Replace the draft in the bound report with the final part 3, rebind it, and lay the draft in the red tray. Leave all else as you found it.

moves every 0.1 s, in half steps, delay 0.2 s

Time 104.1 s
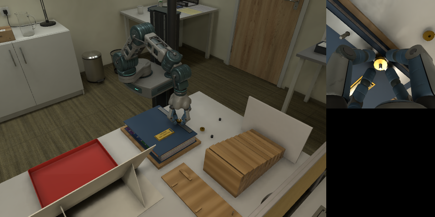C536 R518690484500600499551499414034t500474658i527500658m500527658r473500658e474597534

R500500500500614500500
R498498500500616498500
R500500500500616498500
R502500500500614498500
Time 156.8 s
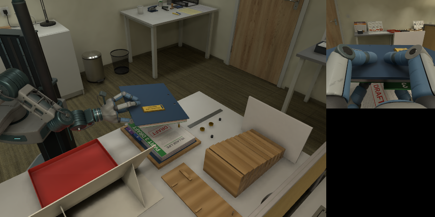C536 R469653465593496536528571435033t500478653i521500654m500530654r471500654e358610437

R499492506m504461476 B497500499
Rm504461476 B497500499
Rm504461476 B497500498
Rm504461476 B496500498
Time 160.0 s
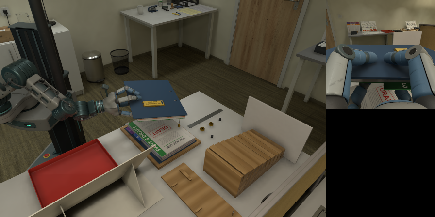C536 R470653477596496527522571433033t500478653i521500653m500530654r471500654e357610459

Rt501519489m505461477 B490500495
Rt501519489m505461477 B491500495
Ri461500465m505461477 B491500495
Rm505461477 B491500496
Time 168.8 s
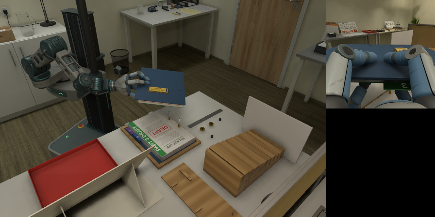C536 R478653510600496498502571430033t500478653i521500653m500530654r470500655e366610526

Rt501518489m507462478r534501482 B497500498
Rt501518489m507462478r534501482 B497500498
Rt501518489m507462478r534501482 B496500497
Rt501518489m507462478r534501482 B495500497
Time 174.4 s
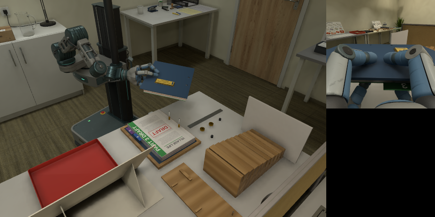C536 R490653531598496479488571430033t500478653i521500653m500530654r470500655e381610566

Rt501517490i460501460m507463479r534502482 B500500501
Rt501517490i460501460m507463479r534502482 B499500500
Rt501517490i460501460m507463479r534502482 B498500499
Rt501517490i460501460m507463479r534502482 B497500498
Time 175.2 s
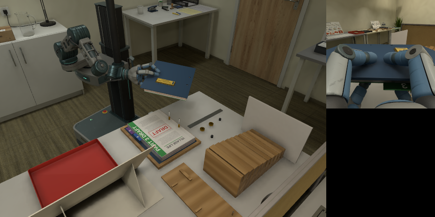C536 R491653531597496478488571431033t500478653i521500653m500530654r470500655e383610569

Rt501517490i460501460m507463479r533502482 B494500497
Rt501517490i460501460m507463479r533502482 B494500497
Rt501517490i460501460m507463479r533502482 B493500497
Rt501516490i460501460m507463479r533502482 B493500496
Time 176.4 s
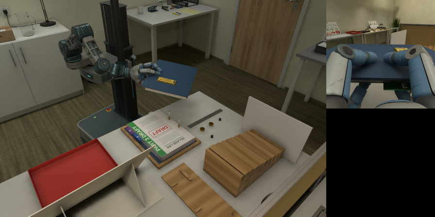C536 R493653534597496475485571431033t500478653i521500653m500530654r470500655e387610576

Rt501516490i460501460m508463479r533502482 B490500495
Rt501516490i460501460m508463479r533502482 B489500494
Rt501516490i460501460m508463479r533502482 B489500494
Rt501516491i460501461m508463480r533502483 B489500494
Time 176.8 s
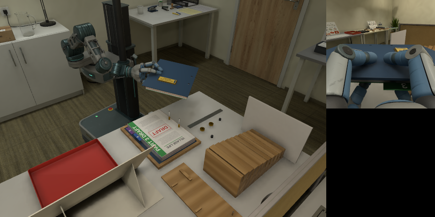C536 R494653536596496473484571431033t500478653i521500653m500530654r470500655e389610579

Rt501516491i460501461m508463480r533502483 B489500495
Rt501516491i460501461m508463480r533502483 B489500495
Rt501516491i460501461m508463480r533502483 B489500495
Rt501516491i460501461m508463480r533502483 B489500494
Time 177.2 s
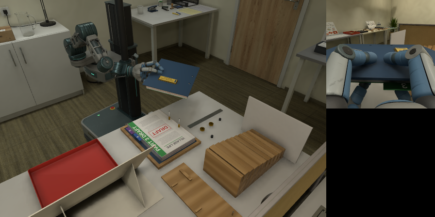C536 R495653538596496472483571432033t500478653i521500653m500530654r470500655e391610583

Rt501516491i460501461m508463480r533502483 B489500494
Rt501516491i460501461m508463480r533503483 B489500494
Rt501516491i460501461m508463480r533503483 B489500495
Rt501516491i460501461m508463480r533503483 B490500495
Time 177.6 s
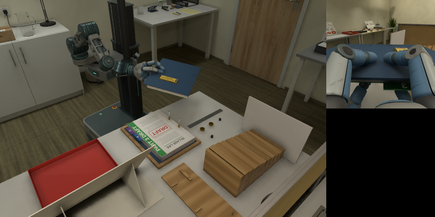C536 R496653539595496470482571432033t500478653i521500653m500530654r470500655e393610586

Rt501516491i460501461m508463480r533503483 B490500495
Rt501516491i460501461m508463480r533503483 B490500495
Rt501516491i460501461m508463480r533503483 B490500495
Rt501516491i460501461m508463480r533503483 B491500495
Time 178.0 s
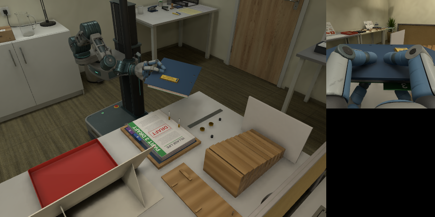C536 R498653541595496469481571432033t500478653i521500653m500530654r470500655e395610589

Rt501516491i460501461m508463480r533503483 B491500495
Rt501516491i460501461m508463480r533503483 B491500496
Rt501516491i460501461m508463480r533503483 B492500496
Rt501516491i460501461m508463480r533503483 B493500496
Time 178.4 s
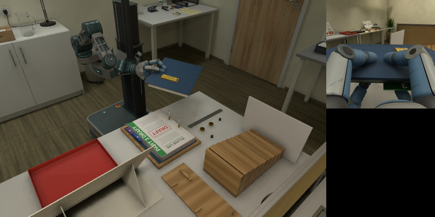C536 R499653542594496467480571432033t500478653i521500653m500530654r470500655e396610592

Rt501516491i460501461m508463479r533503483 B493500496
Rt501516491i460501461m508463479r533503483 B493500497
Rt501516491i460501461m508463480r533503483 B493500497
Rt501516491i460502461m508463480r533503483 B494500497
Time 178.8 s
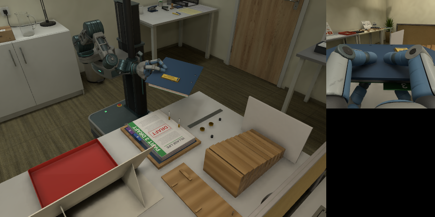C536 R500653543594496466479571433033t500478653i521500653m500530654r470500655e398610594

Rt501516491i460502461m508463480r533503483 B495500497
Rt501516491i460502461m508463480r533503483 B496500498
Rt501516491i460502461m508463479r533503483 B496500498
Rt501516491i460502461m508463479r533503483 B496500498
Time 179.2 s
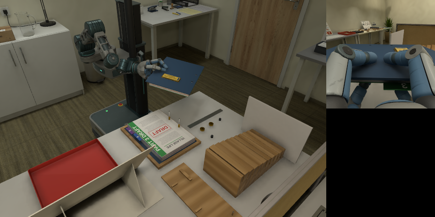C536 R500653544594496465479571433033t500478653i521500653m500530654r470500655e399610596

Rt501516491i460502461m508463480r533503483 B497500499
Rt501516491i460502461m508463480r533503483 B498500499
Rt501516491i460502461m508463480r533503483
Rt501516491i460502461m508463479r533503483 B499500500
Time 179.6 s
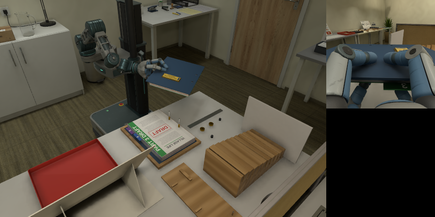C536 R501653544594496465478571433033t500478653i521500653m500530654r470500655e400610597

Rt501516491i460502461m508463479r533503483 B497500499
Rt501516491i460502461m508463480r533503483 B487500494
Rt501516491i460502461m508463480r533503483 B473501486
Rt501516491i460502461m508463480r533503483 B463501481
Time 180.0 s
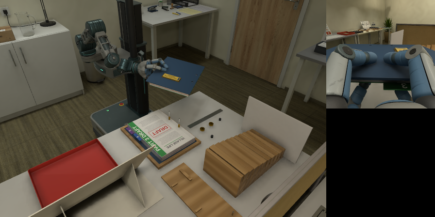C536 R501653544593495465478571433033t500478653i521500653m500530654r470500655e400610597

Rt501516491i460502461m508463479r533503483 B464501482
Rt501516491i460502461m508463480r533503483 B474501488
Rt501516491i460502461m508463479r533503483
Rt501516491i460502461m508463480r533503483 B498500500
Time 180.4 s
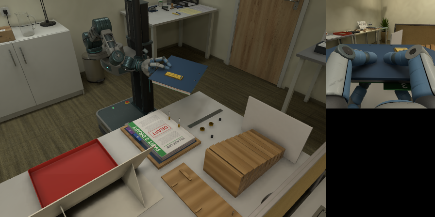C536 R506653549592496460475571434033t500478653i521500653m500530654r470500655e407610606

Rt501516491i460502461m508463480r533503483
Rt501516491i460502461m508463479r533503483 B498500499
Rt501516491i460502461m508463480r533503483 B497500499
Rt501516491i460502461m508463479r533503483 B497500498
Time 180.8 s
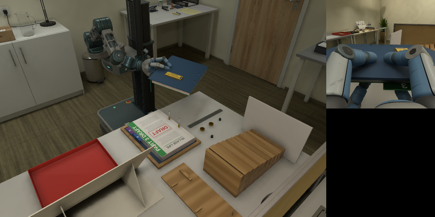C536 R506653549591496459474571434033t500478653i521500653m500530654r470500655e408610608

Rt501516491i460502461m508463480r533503483 B497500498
Rt501516491i460502461m508463479r533503483 B496500497
Rt501516491i460502461m508463480r533503483 B495500497
Rt501516491i460502461m508463479r532503483 B495500497
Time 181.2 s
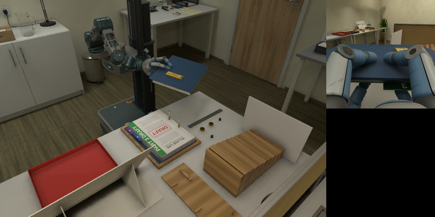C536 R506653550591496459474571434033t500478653i521500653m500530654r470500655e409610609

Rt501516491i460502461m508463480r532503483 B494500497
Rt501516491i460502461m508463479r532503483 B494500497
Rt501516491i460502461m508463479r532503483 B493500496
Rt501516491i460502461m508463479r532503483 B493500496
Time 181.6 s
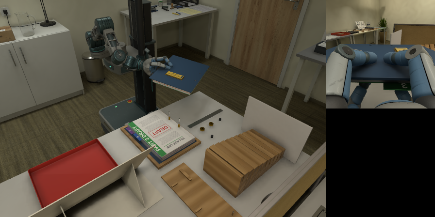C536 R507653550591496458473571435033t500478653i521500653m500530654r470500655e410610610

Rt501516491i460502461m508463480r532503483 B492500496
Rt501516491i460502461m508463480r532503483 B492500496
Rt501516491i460502461m508463479r532503483 B491500496
Rt501516491i460502461m508463479r532503483 B491500495
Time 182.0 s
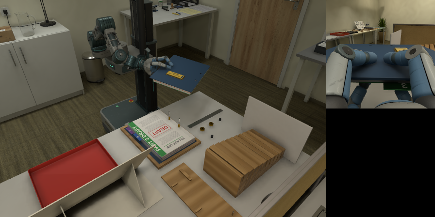C536 R508653551590496457473571435033t500478653i521500653m500530654r470500655e412610612

Rt501516491i460502461m508463479r532503483 B491500495
Rt501516491i460502461m508463480r532503483 B490500495
Rt501516491i460502461m508463480r532503483 B490500495
Rt501516491i460502460m508463479r532503483 B490500495
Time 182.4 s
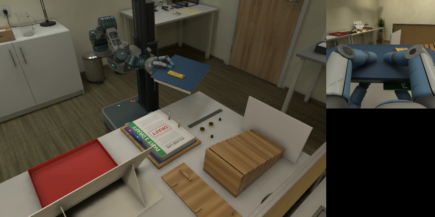C536 R509653552590496456472571435033t500478653i521500653m500530654r470500655e414610614

Rt501516491i460502460m508463479r532503483 B489500495
Rt501516491i460502460m508463479r532503483 B489500495
Rt501516491i460502461m508463480r532503483 B489500495
Rt501516491i460502461m508463480r532503483 B489500494
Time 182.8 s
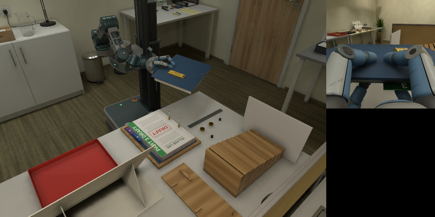C536 R511653554589496454471571436033t500478653i521500653m500530654r470500655e416610617

Rt501516491i460502460m508463479r532503483 B489500494
Rt501516491i460502460m508463479r532503483 B489500494
Rt501516491i460502460m508463479r532503483 B489500495
Rt501516491i460502460m508463479r532503483 B489500495
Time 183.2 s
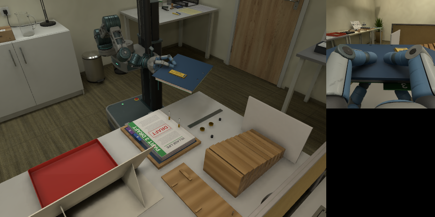C536 R512653555588496453470571436033t500478653i521500653m500530654r470500655e419610620

Rt501516491i460502460m508463479r532503483 B489500495
Rt501516491i460502460m508463479r532503483 B489500494
Rt501516491i460502460m508463479r532503483 B490501494
Rt501516491i460502460m508463479r532503483 B490501494
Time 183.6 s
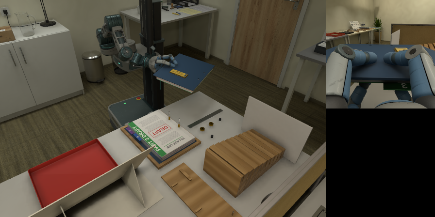C536 R514653556587496452469571437033t500478653i521500653m500530654r470500655e422610623

Rt501516491i460502460m508463479r532504483 B490500495
Rt501516491i460502460m508463479r532504483 B490500496
Rt501516491i460502460m509463479r532504483 B490500496
Rt501516491i460502460m509463479r532504483 B491500495
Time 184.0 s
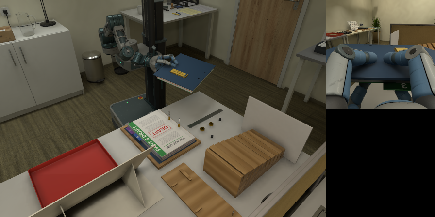C536 R515653557586496450467571437033t500478653i521500653m500530654r470500655e424610625

Rt501516491i460502460m509463479r532504483 B491500496
Rt501516491i460502460m509463479r532504483 B491500496
Rt501516491i460502460m509463479r532504483 B492500496
Rt501516492i460502461m509463480r532504484 B493500496
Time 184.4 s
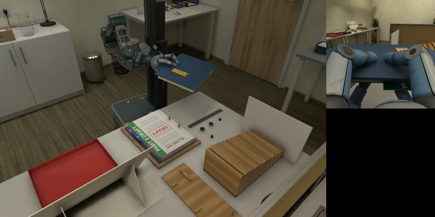C536 R517653558586496449467571438033t500478653i521500653m500530654r470500655e426610628

Rt501516492i460502461m509463480r532504484 B493500496
Rt501516491i460502461m509463480r532504484 B493500496
Rt501516491i460502461m509463480r532504484 B494500497
Rt501516491i460502461m509463480r532504484 B494500497
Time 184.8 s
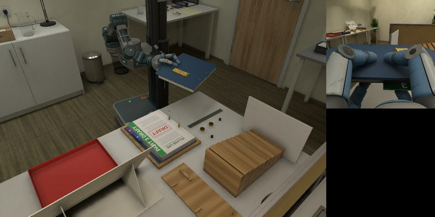C536 R518653559585496448466571438033t500478653i521500653m500530654r470500655e428610630

Rt501516491i460502461m509463480r532504484 B495500497
Rt501516491i460502461m509463480r532504484 B495500498
Rt501516491i460502461m509463480r532504484 B496500498
Rt501516491i460502461m509463480r532504484 B497500498
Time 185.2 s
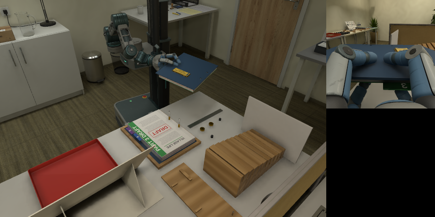C536 R519653560585496447465571439033t500478653i521500653m500530654r470500655e430610631

Rt501516491i460502461m509463480r532504484 B498500499
Rt501516491i460502461m509463480r532504484 B498500499
Rt501516491i460502461m509463480r532504484
Rt501516491i460502461m509463480r532504484
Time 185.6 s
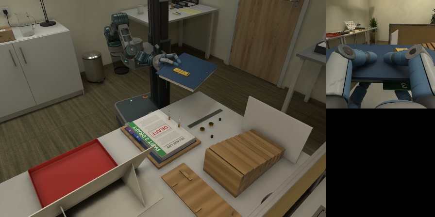C536 R519653560585496447465571439033t500478653i521500653m500530654r470500655e431610632

Rt501516491i460502461m509463480r532504484 B496500498
Rt501516491i460502461m509463480r532504484 B485501493
Rt501516491i460502461m509463480r532504484 B469501485
Rt501516491i460502461m509463480r532504484 B457501480
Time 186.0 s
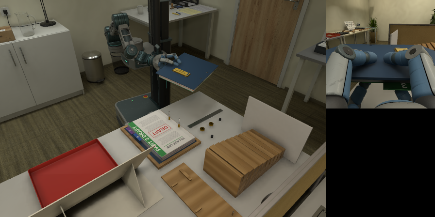C536 R519653560584495446464571439033t500478653i521500653m500530654r470500655e432610634

Rt501516491i460502461m509463480r532504484 B452501478
R500494502t501516491i460502461m509463480r532504484 B455501478
Rt501516491i460502461m509463480r532504484 B465501483
Rt501516491i460502461m509463480r532504484 B481501491
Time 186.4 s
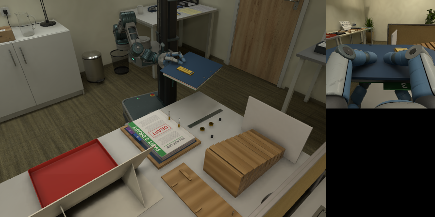C536 R527653565580496441461571441033t500478653i521500653m500530654r470500655e444610644

R498494500t501516491i460502461m509463480r532504484
Rt501516491i460502461m509463480r532504484
Rt501516491i460502461m509463480r532504484
Rt501516491i460502461m509463480r532504484
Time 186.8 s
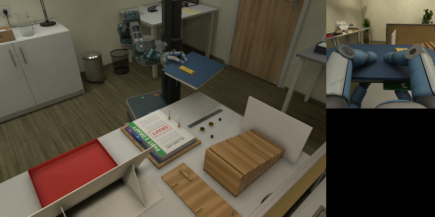C536 R529653566579496439460571442033t500478653i521500653m500530654r470500655e448610646

Rt501516491i460502461m509463480r532504484
Rt501516491i460502461m509463480r532504484
Rt501516491i460502461m509463480r532504484
Rt501516491i460502461m509463480r532504484
Rt501516491i460502461m509463480r532504484
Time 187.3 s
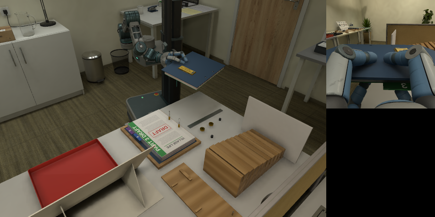C536 R529653566579496439460571442033t500478653i521500653m500530654r470500655e448610646

Rt501516491i460502461m509463480r532504484
R500496502t501516491i460502461m509463480r532504484 B500500500
R501498506497504496500t501516491i460502461m509463480r532504484
R500502512497508496500t501516491i460502461m509463480r532504484
R496514521497514496500t501516491i460502461m509463480r532504484
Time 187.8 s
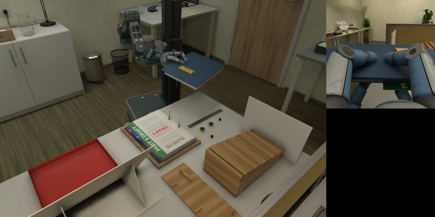C536 R529653566579496439460571442033t500478653i521500653m500530654r470500655e447610646

R489530529498518498500t501516491i460502461m509463480r532504484
R479550530498522498500t501516491i460502461m509463480r532504484
R476562531498522498500t501516491i460502461m509463480r532504484
R476564525498518498500t501516491i460502461m509463480r532504484
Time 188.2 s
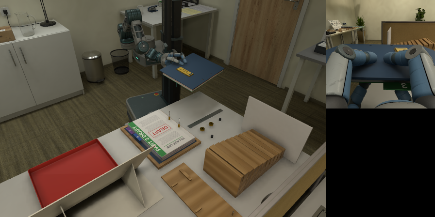C536 R527659570572498431452571448033t500478653i521500653m500530654r470500655e452607649

R481556518498514498500t501516491i460502461m509463480r532504484
R488540511497510496500t501516491i460502461m509463480r532504484
R493524507t502516491i460502461m509463480r532504484
Rt502516491i460502461m509463480r532504484e507500505
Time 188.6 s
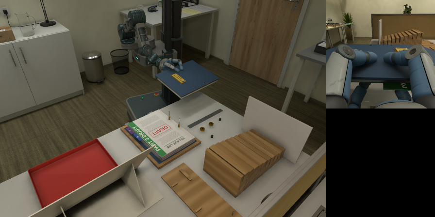C536 R522671575564499423446571454033t500478653i521500653m500530654r470500655e456610647

Rt502516491i460502461m509463480r532504484e506494509
Rt502516491i460502461m509463480r532504484e506490509
Rt502516491i460502461m509463480r532504484e506492509
Rt502516491i460502461m509463480r532504484e506492509
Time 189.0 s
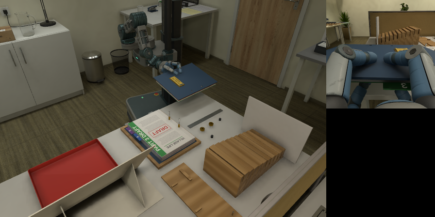C536 R521675575563500422445571456033t500478653i521500653m500530654r470500655e458612646

Rt502516491i460502461m509463480r532504484e506492509
Rt502516491i460502461m509463480r532504484e508490509
R504494501t502516491i460502461m509463481r532504484e509490506
Rt502516491i460502461m509463481r532504484e511490506
Rt502516490i460502461m509463480r532504484e511490506
Rt502516491i460502461m509463480r532505484e511490506
Rt502516491i460502461m509463480r532505484e511490506
Rt502516491i460502461m509463480r532505484e511490506
Rt502516491i460502461m509463480r532505484e511490506
Rt502516491i460502461m509463480r532505484e511490506
R506498499493500497500t502516491i460502461m509463480r532505484
R506508497t502516491i460502461m509463480r532505484
R507524495493500495500t502515491i460502461m509463480r532505484
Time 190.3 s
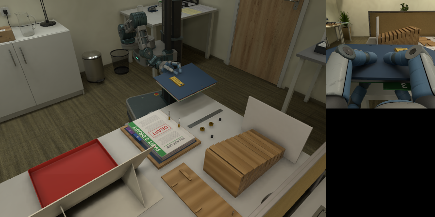C536 R521675575563500422445571456033t500478653i521500653m500530655r470500655e458612646

R504542491493498493500t502515491i460502461m509463480r532505484
R507558484491498494500t502515491i460502461m509463480r532505484
R507570482491498494500t502515491i460502461m509463480r532505484
R507572484490498492500t502516491i460502461m509463480r532505484
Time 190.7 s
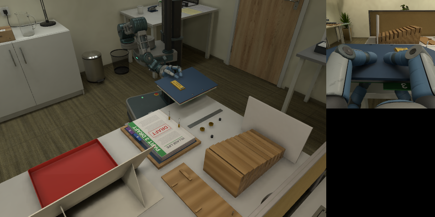C536 R522685573563497423447571453033t500478653i521500653m500530655r470500655e458625644

R504568491490496492500t502515491i460502461m509463480r532505484
R501552494t502515491i460502461m509463480r532505484
R502538498t502515491i460502461m509463480r532505484e497552505
R504528499t502515491i460502461m509463480r532505484
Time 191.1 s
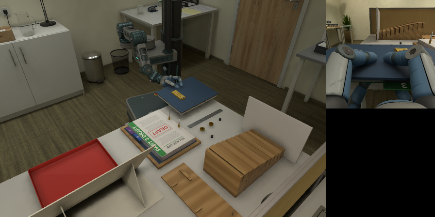C536 R523699570564493424449570450033t500478653i521500653m500530655r470500655e456641642

R502522502t502515491i460502461m509463480r532505484
R500516500498500498500t502515491i460502461m509463480r532505484
R500512500500500500500t502515491i460502461m509463480r532505484
R502510502502500502500t502515491i460502461m509463479r532505483
